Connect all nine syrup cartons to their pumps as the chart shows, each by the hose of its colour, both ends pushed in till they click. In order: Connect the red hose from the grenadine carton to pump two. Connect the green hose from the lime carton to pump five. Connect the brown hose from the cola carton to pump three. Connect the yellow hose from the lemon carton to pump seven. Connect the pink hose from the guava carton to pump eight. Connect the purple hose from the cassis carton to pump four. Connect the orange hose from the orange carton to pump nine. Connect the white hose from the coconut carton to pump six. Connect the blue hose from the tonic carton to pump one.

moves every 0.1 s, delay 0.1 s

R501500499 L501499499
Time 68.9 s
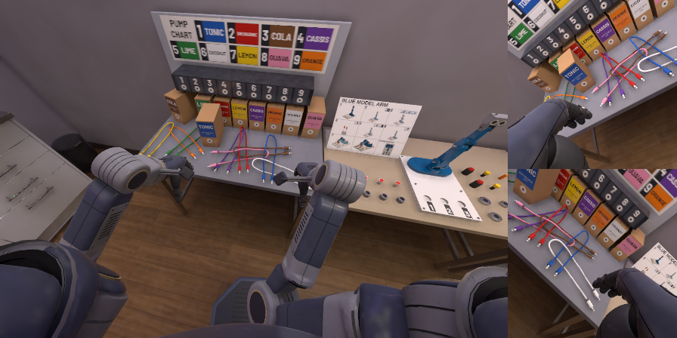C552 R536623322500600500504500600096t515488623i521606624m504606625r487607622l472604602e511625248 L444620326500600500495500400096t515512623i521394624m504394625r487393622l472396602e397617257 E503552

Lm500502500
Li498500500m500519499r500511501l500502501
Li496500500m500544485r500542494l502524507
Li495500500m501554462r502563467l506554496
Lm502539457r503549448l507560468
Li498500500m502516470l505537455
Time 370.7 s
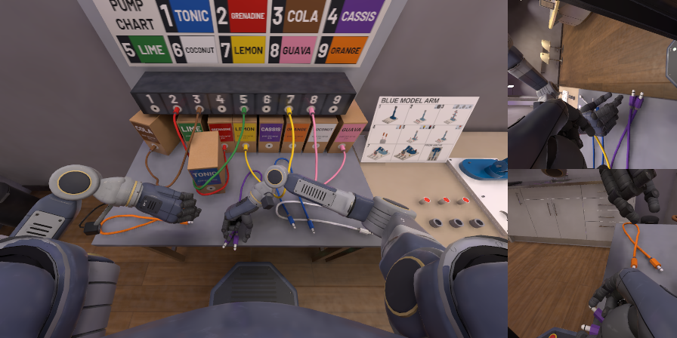C555 R486652280497576436400500505019t515523624i516571625m506543574r490540566l479539559e585616284 L454621298534580549418500557026t515482624i515425625m506456574r490459565l478461559e384598225 E500555

R500522493t500507499i500492499m500500499r500501499l500500499
R500518497t500502500i500498500m500500501r500501500l500499500
R500515500t500508499i501492499m500501500r500500499l500500499
R500511503t501519495i502482495m500500498r500500497l500501498
R501506504t500504499i500496499m500501500r499500500l501500500
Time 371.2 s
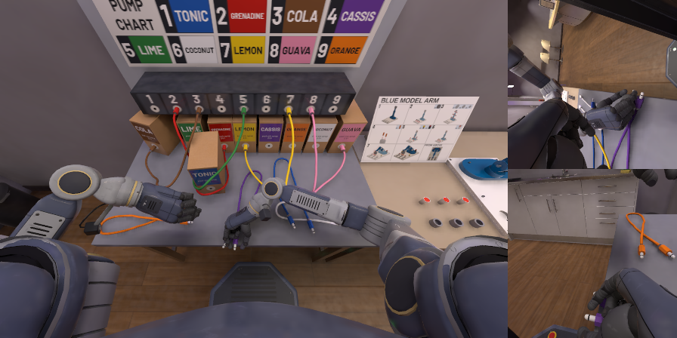C555 R485662279497576436400500505010t516529623i516564625m506543574r490540565l479539559e584618282 L454621298534580549418500557026t515482624i515425625m506456574r490459565l478461559e384598225 E500555

R501503506t500492502i499508502m500500501r500500502l500500501
R501501508t499486503i498514503r500500502
R502500509t499492502i499507502r500500501l500500501
R502500508t500498500
R501501507
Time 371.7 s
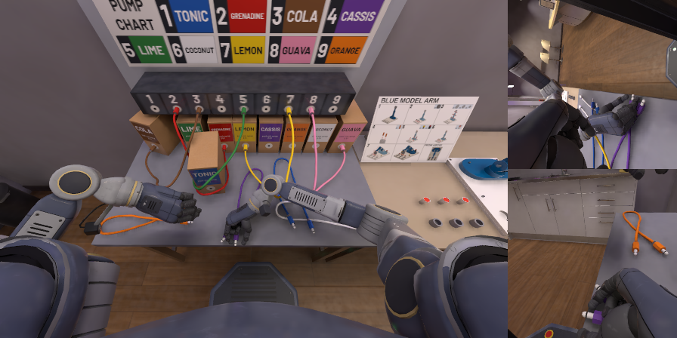C555 R485663283497577436400500505016t515525624i515569626m506544574r490540566l479539559e582618283 L454621298534580549418500557026t515482624i515425625m506456574r490459565l478461559e384598225 E500555

R501501506l500500501
Ri500500499
hold
hold
hold
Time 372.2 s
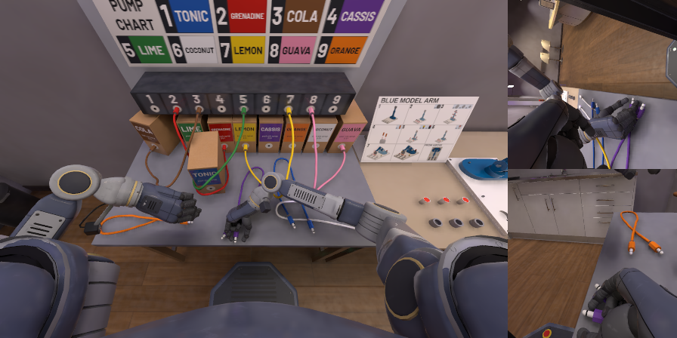C555 R485663286497577436400500505015t515525624i515568625m506544574r490540566l479539560e582618284 L454621298534580549418500557026t515482624i515425625m506456574r490459565l478461559e384598225 E500555

R498500500t500495500i500505500
R496500501
R495500501
R494500501
R494500501
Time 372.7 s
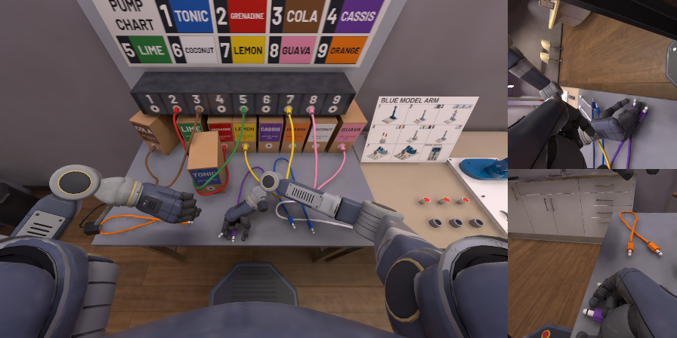C555 R484663286497577436400500506022t515521624i516573625m506544574r490540566l479539560e580618285 L454621298534580549418500557026t515482624i515425625m506456574r490459565l478461559e384598225 E500555

R495500502
R499500504
R504500505e501497504
R506500506l500499500e502497503
R506500507e502498502
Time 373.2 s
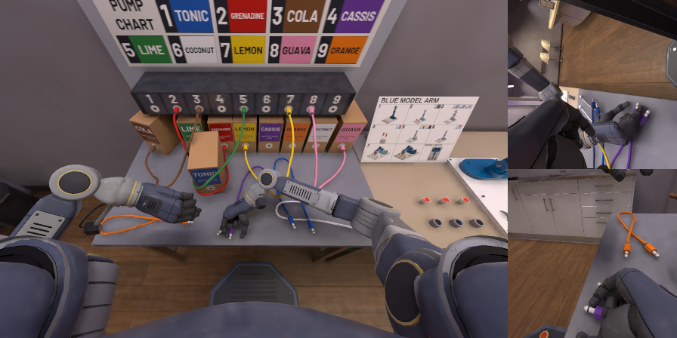C555 R483663289497577436400500505022t515521624i516573625m506544574r490540566l479539560e579617287 L454621298534580549418500557026t515482624i515425625m506456574r490459565l478461559e384598225 E500555

R506500506e501498501
R505500505
Rl500500499
hold
Rl500501500
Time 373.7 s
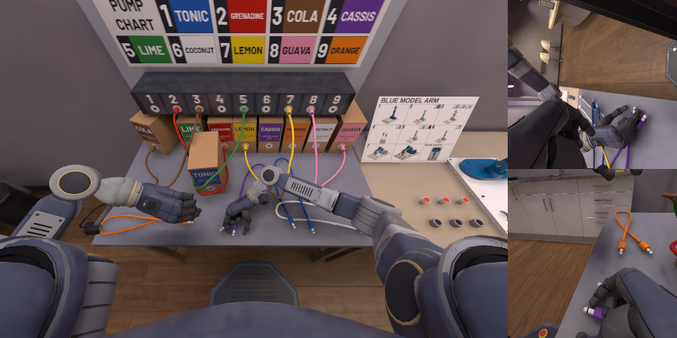C555 R485663291497577436400500505023t515521624i516573625m506544574r490540566l479538559e579616288 L454621298534580549418500557026t515482624i515425625m506456574r490459565l478461559e384598225 E500555

hold
hold
hold
hold
Rt500504500i500496500
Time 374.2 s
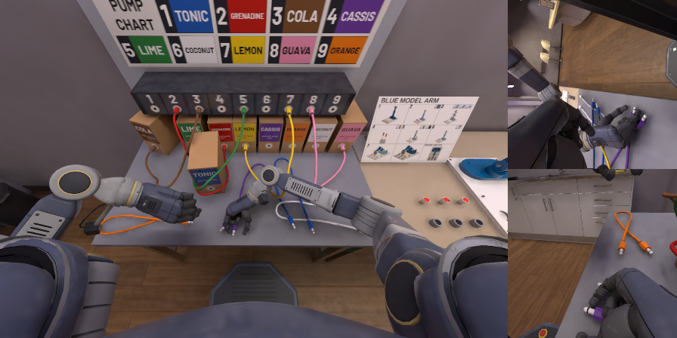C555 R485663291497577436400500505023t515521624i516573625m506544574r490540566l479539559e579616288 L454621298534580549418500557026t515482624i515425625m506456574r490459565l478461559e384598225 E500555

hold
Rt500504500
Rt500503500i500497500
Rt499503500i499497500
Rt499503500i499497500
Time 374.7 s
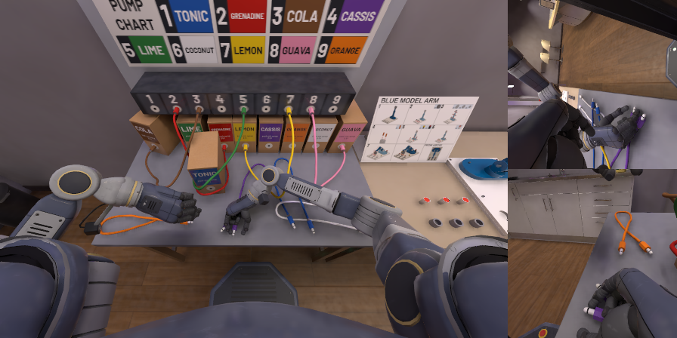C555 R485663291497577436400500505015t515525624i516569625m506543574r490540566l479539559e579616288 L454621298534580549418500557026t515482624i515425625m506456574r490459565l478461559e384598225 E500555

Rt500503500i500496500
Rt500503500i500496500
Rt500503500i500496500
Rt500503500i500496500
Rt500503500i500495500
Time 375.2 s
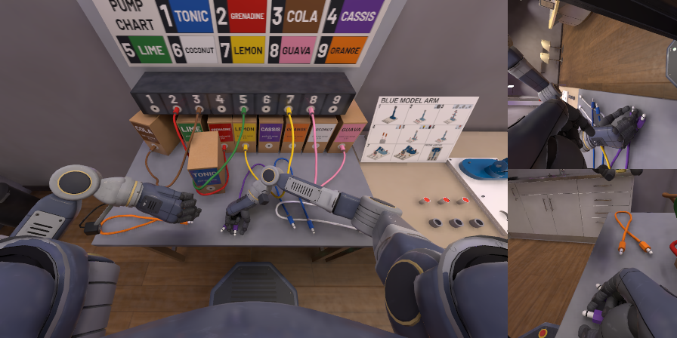C555 R485663291497577436400500505008t515530624i515564625m506543574r490540566l479539559e579616288 L454621298534580549418500557026t515482624i515425625m506456574r490459565l478461559e384598225 E500555

Rt500503500i500495500
Rt500503500i501495500
Rt500503500i501495500
Rt500503500i501495500
Rt500503500i500495500
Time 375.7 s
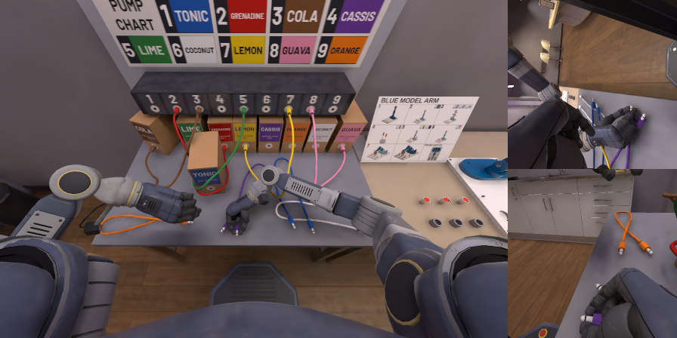C555 R485663291497577436400500506001t515535624i516557626m506543574r490540566l479539559e579616288 L454621298534580549418500557026t515482624i515425625m506456574r490459565l478461559e384598225 E500555

Ri500495500
Rt500506498i501492497r500500499
Rt501514496i503484494m500500497r500500497l500500497
Rt502519494i504481492
Rm500500497r500500497
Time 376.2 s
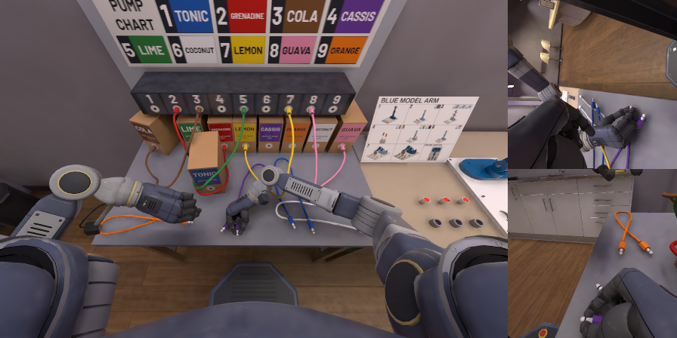C555 R485663291497577436400500506000t515536624i516553626m506544572r490540564l479539558e579616288 L454621298534580549418500557026t515482624i515425625m506456574r490459565l478461559e384598225 E500555

R500500499500501500500m500500497r500500497l501501498
R499500499m500500497r500500497l501501498
R498500499500502501500m500500497r500500497l501501498
R497500499500503501500m500500497r500500497l500500498
R497500499500503500500t501517494i503483493m500500497l500500498
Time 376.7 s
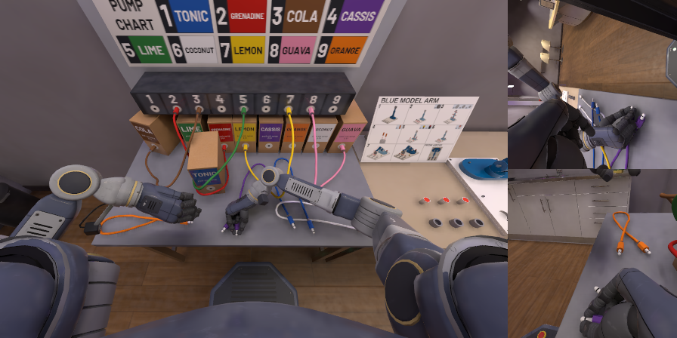C555 R484663291495577436400500508000t515536625i516553626m506544568r490540560l479540554e579616287 L454621298534580549418500557026t515482624i515425625m506456574r490459565l478461559e384598225 E500555

R497500499500502500500m500500497r500501497l500500498
R497500499500502500500m500500497l500501498
R498500499500502500500t502519493i504482492m500501498
R499500499500502500500r499501499
hold
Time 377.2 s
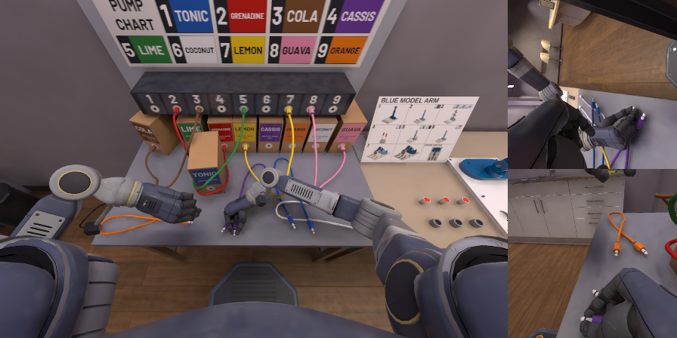C555 R482663291492577436401500512000t515536625i516553626m506544563r490541557l479541551e579617286 L454621298534580549418500557026t515482624i515425625m506456574r490459565l478461559e384598225 E500555

hold
Rr500502499
R501499499
R502497499
R506493499
R510490499500498500500
